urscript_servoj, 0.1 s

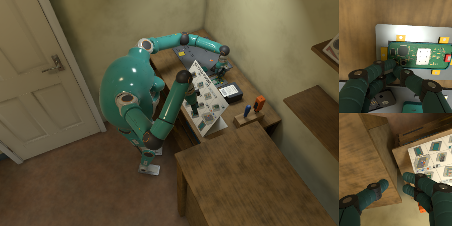R joints 102 79 -41 111 109 -113 -42, 391 -256 1236, 26 2 -97, -23 97 -4, 22, tips 0 -20 145, 12 19 146, -12 19 147. L joints 68 57 -51 70 -104 90 -123, 558 349 870, -1 1 -100, -84 -54 0, 0, tips 0 4 145, 12 -8 147, -12 -4 146. Torso joints 475. Base. Camera 379 -1019 2275, -9 57 -82, 99 11 -3
servoj([1.7826, 1.3844, -0.7181, 1.9351, 1.9059, -1.9733, -0.7311]) # right
rq_move(211) # right
set_thumb([0.000, -0.020, 0.145]) # right
set_index([0.012, 0.019, 0.146]) # right
set_middle([-0.012, 0.019, 0.147]) # right
servoj([1.1794, 0.9870, -0.8851, 1.2172, -1.8090, 1.5758, -2.1474]) # left
rq_move(255) # left
set_thumb([0.000, 0.004, 0.145]) # left
set_index([0.012, -0.008, 0.147]) # left
set_middle([-0.012, -0.004, 0.146]) # left
set_torso([0.475])
set_base([0.000, 0.000, 0.0000])

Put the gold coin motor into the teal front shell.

rq_move(210) # right
set_thumb([0.000, -0.020, 0.146]) # right
servoj([1.1732, 0.9880, -0.8828, 1.2162, -1.8068, 1.5674, -2.1493]) # left
set_thumb([0.000, -0.002, 0.142]) # left
set_index([0.012, 0.000, 0.144]) # left
set_middle([-0.012, -0.001, 0.145]) # left
set_base([0.000, 0.000, -0.0001])
